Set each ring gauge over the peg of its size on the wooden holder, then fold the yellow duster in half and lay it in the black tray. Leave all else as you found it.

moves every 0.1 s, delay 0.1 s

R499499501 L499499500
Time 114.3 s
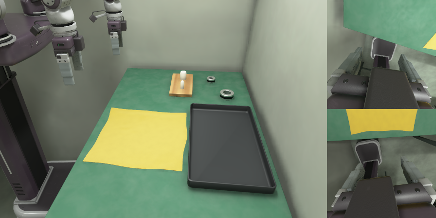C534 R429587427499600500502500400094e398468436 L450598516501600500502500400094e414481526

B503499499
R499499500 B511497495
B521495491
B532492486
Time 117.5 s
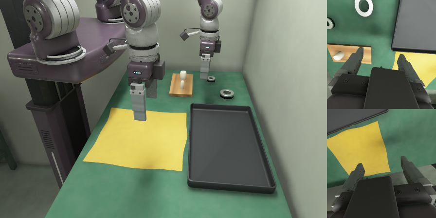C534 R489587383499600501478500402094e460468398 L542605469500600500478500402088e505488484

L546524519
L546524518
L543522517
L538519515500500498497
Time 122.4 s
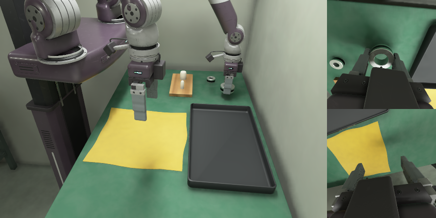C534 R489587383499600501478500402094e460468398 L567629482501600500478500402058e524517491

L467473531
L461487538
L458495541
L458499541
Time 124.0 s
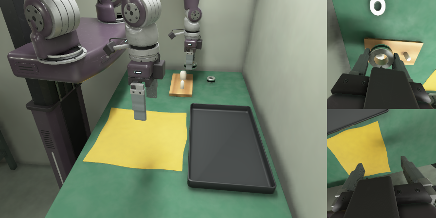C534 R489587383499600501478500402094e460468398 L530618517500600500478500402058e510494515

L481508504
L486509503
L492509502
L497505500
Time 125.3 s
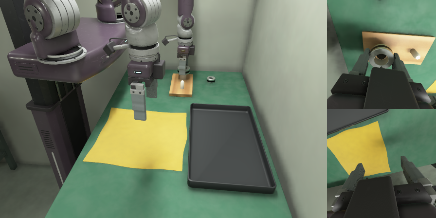C534 R489587383499600501478500402094e460468398 L524625518500600500478500402058e511499517

L499504500
L499504500
L499504500
L499503500
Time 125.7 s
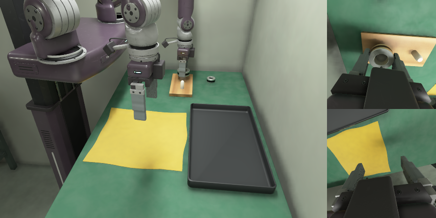C534 R489587383499600501478500402094e460468398 L524628518500600500478500402058e513501517

L499503500
L499504500
L499504500
L499504500
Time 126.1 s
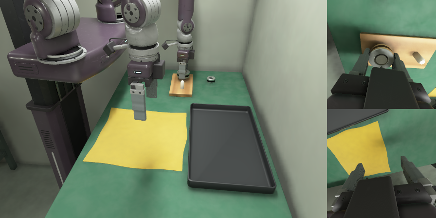C534 R489587383499600501478500402094e460468398 L523631519500600500478500402058e514504517

Re501500500 L499504500e497506500
L499504500
L500503500
L499504500
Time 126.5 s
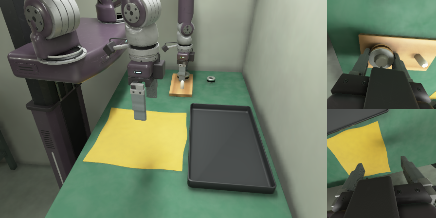C534 R489587383499600501478500402094e460468398 L524633519500600500478500402058e513506517

L499504500
L499498500
hold
hold
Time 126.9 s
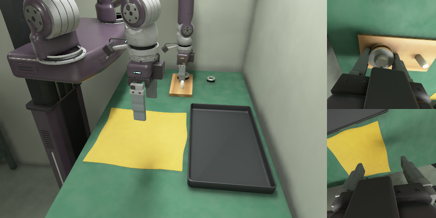C534 R489587383499600501478500402094e461468398 L524633518500600500478500402058e514507517

hold
hold
hold
L499499500500500500521
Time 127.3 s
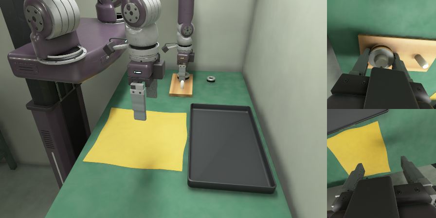C534 R489587383499600501478500402094e460468398 L524634519500600500478500402058e513507517

hold
hold
hold
L499498500
L499490500
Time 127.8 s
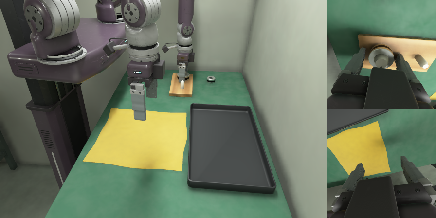C534 R489587383499600501478500402094e460468398 L524633519500600500478500402079e513507517

L499480500
L501468500e482472497
L506462500500500500495e480468496
L521470499e491479495
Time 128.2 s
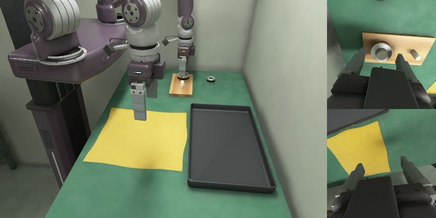C534 R489587383499600501478500402094e460468398 L524624519501600500478500402079e510500517

L539484499500500500493e506495496
L549497499e515510497
Re500501501 L550502499499500500496e517517498
L546504499
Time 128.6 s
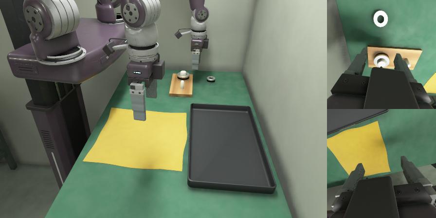C534 R488587383499600501478500402094e460468398 L538618518500600500478500402070e510496515

L540503499500500500500
L528502499
L516501500
L507500500
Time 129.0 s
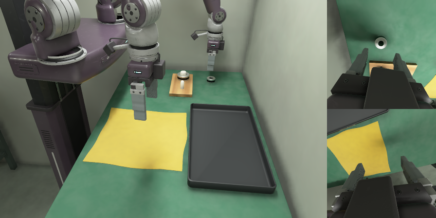C534 R489587383499600501478500402094e460468398 L556620518499600500478500402066e517504514

hold
hold
L499500500
L499506500
L499513500
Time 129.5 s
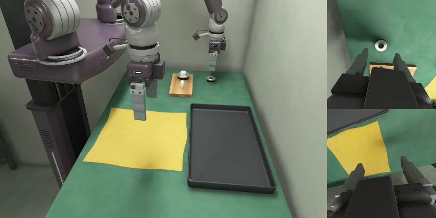C534 R489587383499600501478500402094e460468398 L557620518500600500478500402066e517505514

L499519501
L499523501
L499526501
L499525501
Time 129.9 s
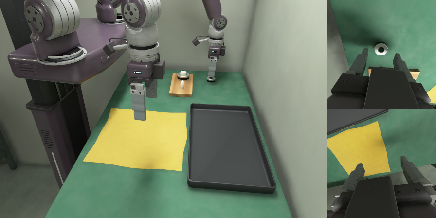C534 R489587383499600501478500402094e460468398 L557626518500600500478500402066e520511515

L499520500
L499514500
L499507500
hold
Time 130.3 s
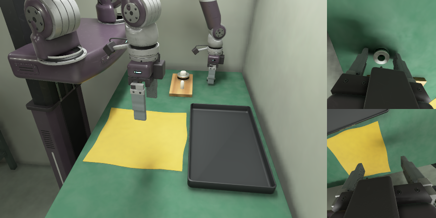C534 R489587383499600501478500402094e460468398 L557637518500600500478500402066e522519515

hold
hold
L499499500500500500460
L499499500500500500460
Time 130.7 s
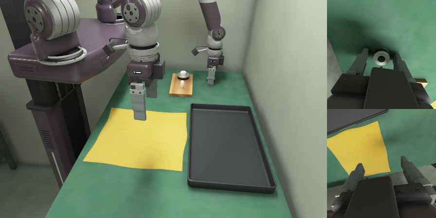C534 R489587383499600501478500402094e460468398 L557637518500600500478500402066e522519515

L499499500500500500460
L499499500500500500490
L499499500500500500490
L499499500500500500490
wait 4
L499489500
L498477500
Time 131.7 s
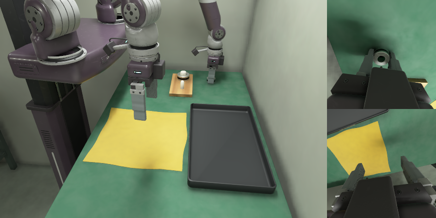C534 R489587383499600501478500402094e460468398 L557637518500600500478500402039e522519515

L496462497
L490454493
L478461483500500500500
L465474473
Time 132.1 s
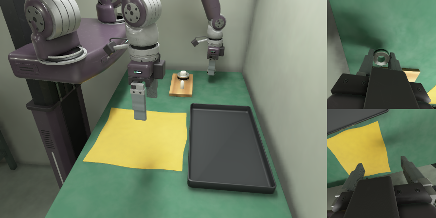C534 R489587383499600501478500402094e460468398 L555624517500600500478500402039e518507514

L458487467
L456495465
L457499466
L460499469
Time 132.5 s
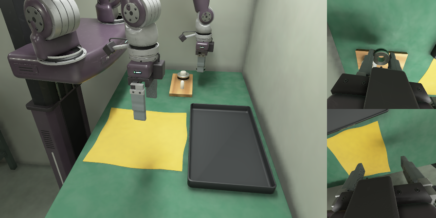C534 R489587383499600501478500402094e460468398 L540617504501600500478500402039e510496505

L470499478
L481499486
L491500494
hold
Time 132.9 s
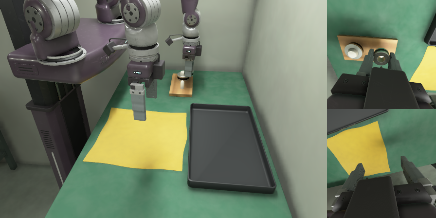C534 R488587383499600501478500402094e460468398 L528617495500600500478500402039e506493498

hold
hold
L491504501
L484509502
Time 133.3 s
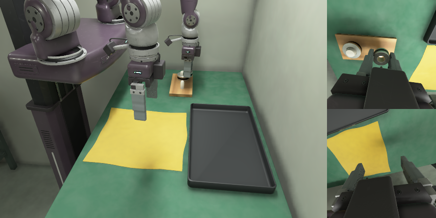C534 R489587383499600501478500402094e460468398 L527617494500600500478500402039e506493498

L486512503
L491512502
L495508501
hold
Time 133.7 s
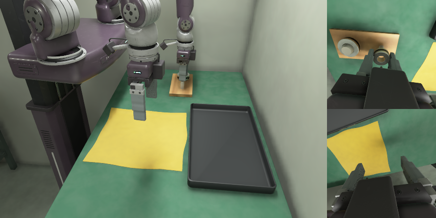C534 R488587383499600501478500402094e460468398 L522622495500600500478500402039e507497498

hold
hold
L499500500
L499503500
L500505501
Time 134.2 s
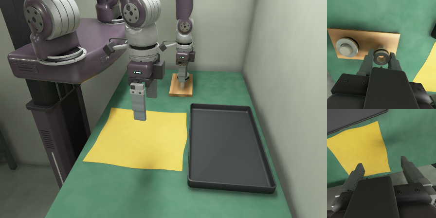C534 R489587383499600501478500402094e460468398 L521623495500600500478500402039e507498498

L500505501
L499504500
L498504500
L499505500
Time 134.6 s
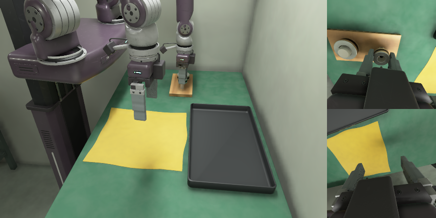C534 R489587383499600501478500402094e460468398 L521626495500600500478500402039e508500497

L499505501
Re501500500 L499504501e499506500
L499504500e499505500
Re501500500 L499504500e498506499
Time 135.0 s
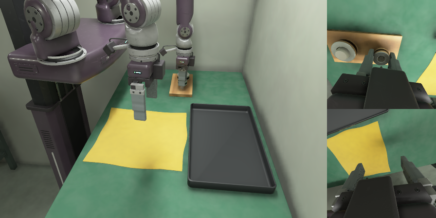C534 R489587383499600501478500402094e460468398 L521628495500600500478500402039e509502497

Re502500500 L499505500e498506500
Re502500499 L499505500e498506500
L499505500e499506500
Re500501501 L499504501e499506500
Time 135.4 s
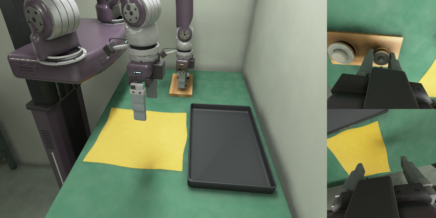C534 R489587383499600501478500402094e461467398 L521631494500600500478500402039e508505497

L499504501e501504500
Re502500499 L500504500e501505499
Re502500499 L499505500e499506499
Re502500499 L499505500e498506500
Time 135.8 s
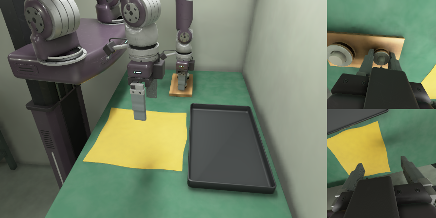C534 R489587383499600501478500402094e461467398 L521633495500600500478500402039e508507497

Re500500500 L499499500e502499499
Le503499499
hold
hold
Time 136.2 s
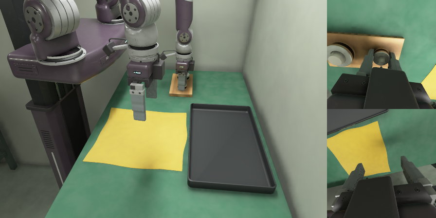C534 R488587383499600501478500402094e461467398 L521633494500600500478500402039e508507497

hold
hold
L499499501500500500521
hold
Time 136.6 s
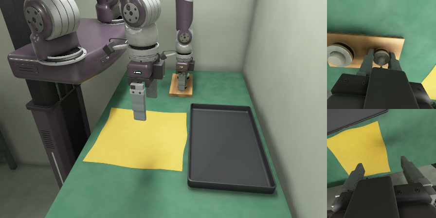C534 R489587383499600501478500402094e461467398 L521633494500600500478500402039e508507497

hold
hold
R498501500 L499495500
R498503501 L499486500
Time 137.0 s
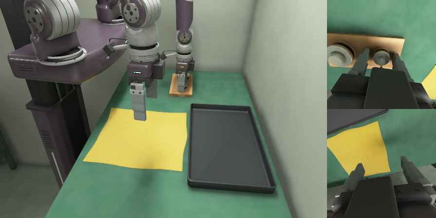C534 R489587383499600501478500402094e461467398 L521633495500600500478500402060e508507497

R497506501 L499474499
R495510501 L498464498
R494513501500495500495 L494464494500505500500
R494515502500485500500 L488474486500513500500
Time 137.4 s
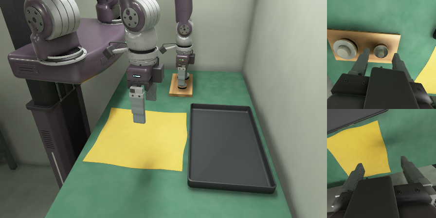C534 R488589383499600501478500402094e463469397 L521626494500600500478500402060e504498498

R494517502500476499494 L482487478500521501497
R493518502500470499500 L478496473500526501500
R493518501499468500494 L475501470500529500500
R493518501499467500500 L474502468500530500500
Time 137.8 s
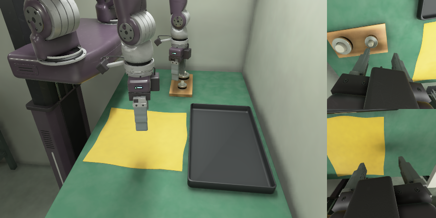C534 R485597384499600501509501400083e467473394 L515616486500600500453500412057e497492492

R493518502500467499494 L474502468500529501500
R492518502500468499500 L475502468499529501500
R492518502499468500494 L474503469499530500497
R493517502499467500500 L474503469499530500500
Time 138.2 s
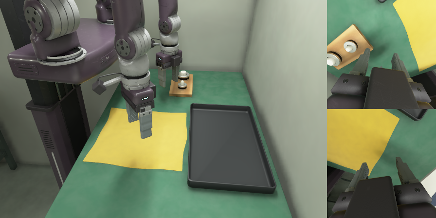C534 R483605384499600500554501416071e472479390 L504618472500600501421500439057e492492480

R493517503500467500494 L474502468500529500500
R493517503499468499500 L474502468500529501500
R493517502499469499495 L475502469499529501500
R493516502499469500500 L476503471499528501500
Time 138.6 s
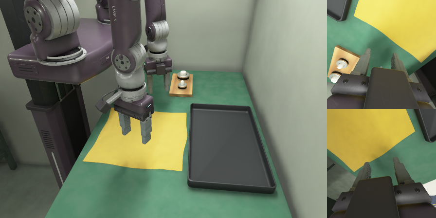C534 R480613385500600500587500451059e472486390 L494619459500600501403501477054e484493470

R494513502500475500500 L481502476499523500500
R496508502500484500500 L487501484499515500500
R498504502500492500500 L492500492499508501500
L496500497
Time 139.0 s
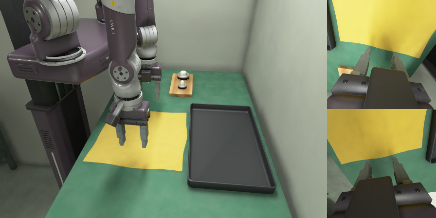C534 R478619385500600500599500483054e470492390 L486619449501600501400500508054e477494463

R500499501500500500497
R499499501500500500497
hold
hold
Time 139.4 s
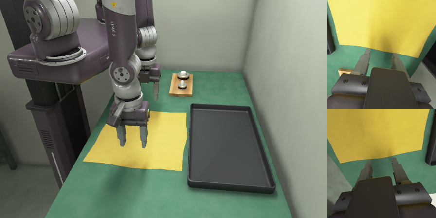C534 R478620385500600500599500488051e470493390 L485620448500600500401500512054e477495462

hold
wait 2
L500500502
R499498502
hold
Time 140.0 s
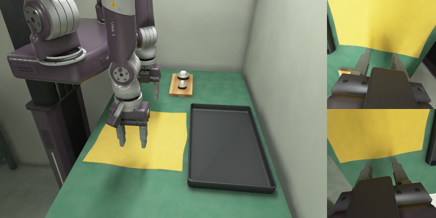C534 R478620385500600500599500488051e470493390 L485620448500600500401500512054e477495462

hold
hold
R499506502 L499506501
R497513502500501500500 L499513501500501500500
R495520503500502500500 L498520502500502499500
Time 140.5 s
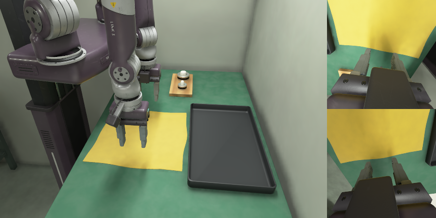C534 R477620386500600500599500488051e470493390 L485621448500600500401500512054e478496462

R495524504 L497524502
R494526505499502500500 L497526501500501500500
R494524504 L498525502500502500500
R496519503500501499500 L498520502
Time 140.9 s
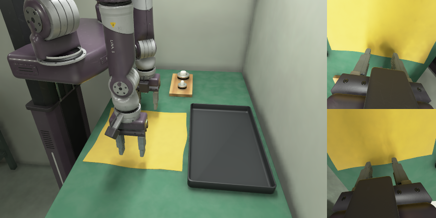C534 R475631387500600500599500485051e468504392 L484631448500600501401500514054e479505457

R497513503500501499500 L499513502
R498507502 L499506501
hold
hold
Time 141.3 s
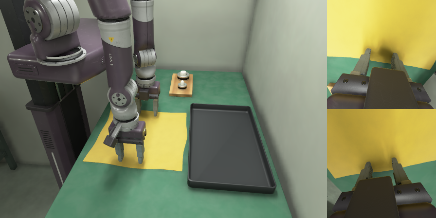C534 R474637388500600500599500484051e467510393 L484637448500600501401499515054e480511456

hold
L500500501
R499500501
R499501501 L500501500
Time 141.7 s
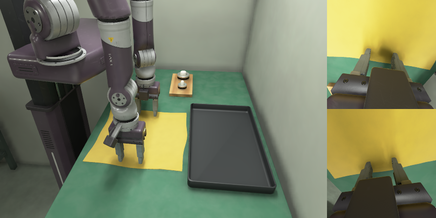C534 R474637388500600500599500484051e466510393 L484637448500600501401500515054e480511456

R500501501 L500502500
R500501501 L499502501
R500501501 L499502501500501500497
R500502501
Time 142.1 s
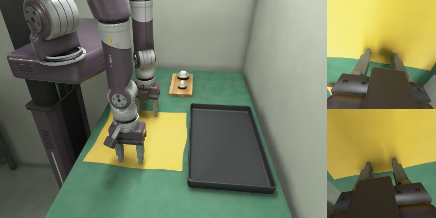C534 R474638388500600500599500484051e466511393 L484638448500600500401500515054e479512457

R500502501 L499502502500500500500
R500502501
R500502501500500500500
hold
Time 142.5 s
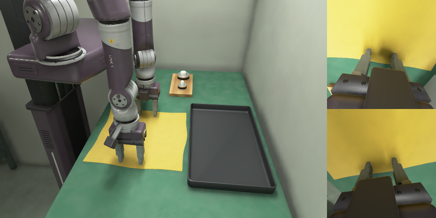C534 R474638388500600500599500484051e467512393 L484638448500600500401500516051e479512458

L499501502500500500500
R499502500
hold
hold
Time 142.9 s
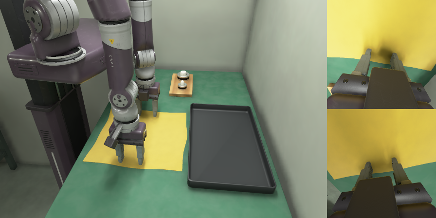C534 R474638388500600500599500484051e467512393 L484638448501600500401501516051e478512459

hold
L499502501
R500502501
R500502501500500500500
R500501501 L499501501
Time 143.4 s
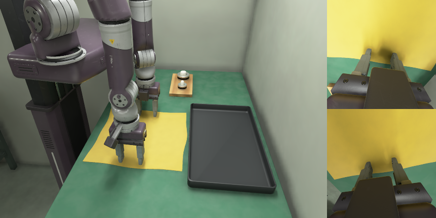C534 R474638388500600500599500484051e467512393 L484638448501600500401500516051e478512458

hold
L500501501
hold
hold
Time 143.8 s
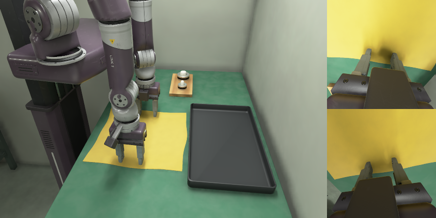C534 R474638388499600500599501484051e467512393 L484638448501600500401500516051e478512459

R500502501500500500490 L500502502500500500490
hold
R500502502500500500490 L500502503500500500490
hold
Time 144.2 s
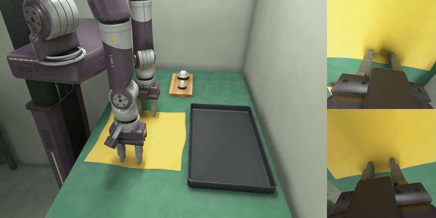C534 R474638388499600500599501484033e467512393 L484638448501600500401501516032e478512459

R500503503500500500490 L500503503500500500490
R500503503501500500490
R500502503501500500490 L501502504500500500490
R500502504500500500490 L501503504501500500490
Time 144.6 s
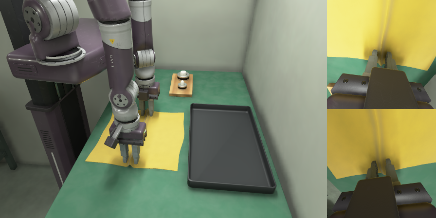C534 R474638388499600500599501484022e467512394 L484638449501600500401501516014e478512459

R500503504500500500493 L501503504501500500493
R500503504500500500493 L501502504500500500493
R500502504
hold
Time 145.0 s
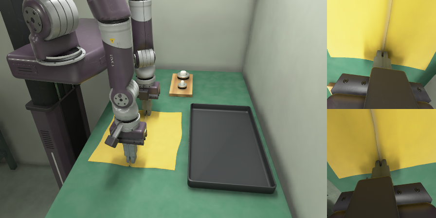C534 R474638389499600499599501484003e466512395 L484638449501600500401501516003e478512460

R500502503501500500495
hold
hold
L500502503501500500495
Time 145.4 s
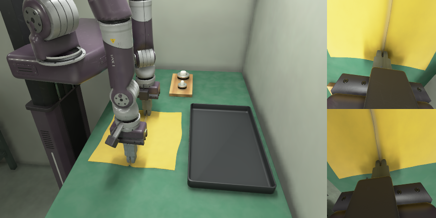C534 R474638389499600500599501484002e467512394 L484638449501600500401501516003e478512460

hold
hold
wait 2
R499500503 L500500503
R499497503 L500497503
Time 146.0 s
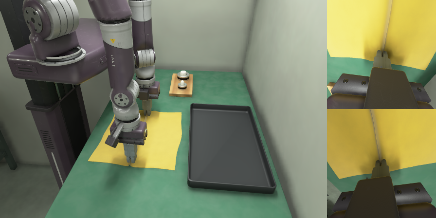C534 R474638389499600500599501484002e467512394 L484638449501600500401501516002e478512460

R500490502 L501490502
R500483501 L501483501
R501475500 L501475500
R501469500 L501470500
